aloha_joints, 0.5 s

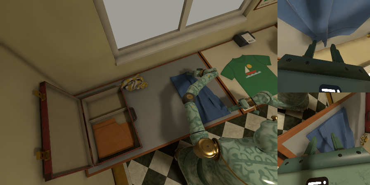R joints 94 45 -80 114 -88 74 -153, 451 -49 61, -26 64 -72, -14 71 69, 45. L joints 102 18 -85 61 79 -114 90, 756 241 58, 41 53 -74, -28 85 45, 45. Torso joints 142. Base. Camera 80 550 1110, 40 11 -91, 11 -99 -7
[1.781, 0.306, -1.482, 1.070, 1.371, -1.998, 1.575, 0.41, 1.646, 0.777, -1.403, 1.995, -1.539, 1.290, -2.675, 0.41, 0.142, 0.000, 0.000, 0.000]

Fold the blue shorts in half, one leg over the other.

[1.796, 0.401, -1.376, 1.180, 1.522, -2.010, 1.629, 0.41, 1.861, 0.642, -1.498, 1.992, -1.705, 1.474, -2.587, 0.41, 0.142, 0.000, 0.000, 0.000]
